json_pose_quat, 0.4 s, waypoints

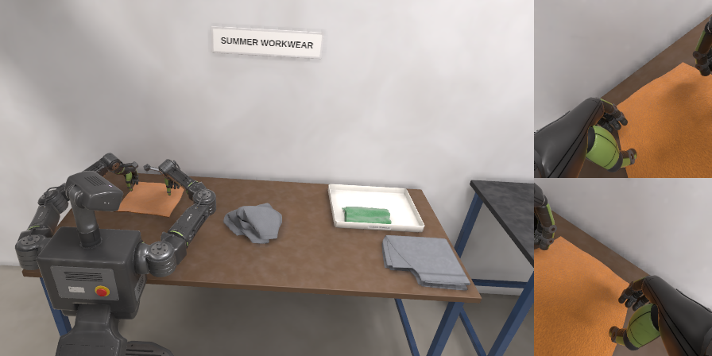R 668 -96 66, 3 8 -100, 100 -5 3, 41, tips 15 19 125, 21 75 125, 4 75 125, -13 76 121, -28 78 109. L 685 98 68, 1 -10 -99, -100 9 -2, 41, tips 15 -19 125, 21 -75 126, 4 -75 126, -13 -76 122, -27 -78 109. Base. Camera -956 -563 1154, 85 0 -52, 3 -100 5
{"right": {"position": [0.668, -0.096, 0.066], "rotation": [0.018, -0.723, -0.690, -0.041], "gripper": 0.041, "thumb": [0.015, 0.019, 0.125], "index": [0.021, 0.075, 0.125], "middle": [0.004, 0.075, 0.125], "ring": [-0.013, 0.076, 0.121], "little": [-0.028, 0.078, 0.109]}, "left": {"position": [0.685, 0.098, 0.068], "rotation": [0.029, 0.674, -0.737, 0.041], "gripper": 0.041, "thumb": [0.015, -0.019, 0.125], "index": [0.021, -0.075, 0.126], "middle": [0.004, -0.075, 0.126], "ring": [-0.013, -0.076, 0.122], "little": [-0.027, -0.078, 0.109]}, "base": [0.000, 0.000, 0.000]}

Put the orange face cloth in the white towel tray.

{"right": {"position": [0.673, -0.089, 0.017], "rotation": [0.022, -0.728, -0.684, -0.040], "gripper": 0.042}, "left": {"position": [0.691, 0.101, 0.019], "rotation": [0.029, 0.671, -0.740, 0.041], "gripper": 0.042, "little": [-0.027, -0.077, 0.109]}}
